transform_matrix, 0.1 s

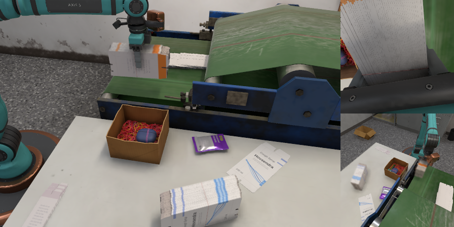R 652 280 155, 0 1 -100, -16 99 1, 65. Camera 1046 -627 732, -22 72 -66, 96 28 -1
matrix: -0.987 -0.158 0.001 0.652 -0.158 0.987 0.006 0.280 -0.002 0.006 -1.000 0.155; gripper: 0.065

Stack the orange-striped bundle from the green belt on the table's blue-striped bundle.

matrix: -0.979 -0.206 0.000 0.659 -0.206 0.979 0.005 0.204 -0.001 0.005 -1.000 0.163; gripper: 0.057
